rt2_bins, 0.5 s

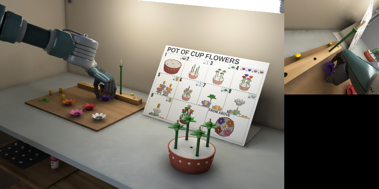R 579 -362 30, 0 -2 -100, 14 -99 2, 30, tips 15 15 125, 15 77 125, 6 44 73, -10 40 65, -21 39 58. Base. Camera -699 -898 543, 90 26 -34, 29 -96 3

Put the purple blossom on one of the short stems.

0 109 104 157 128 128 128 180 128 128 128 128 128 128 128 128 128 128 128 128 128 128 128 128 128 128
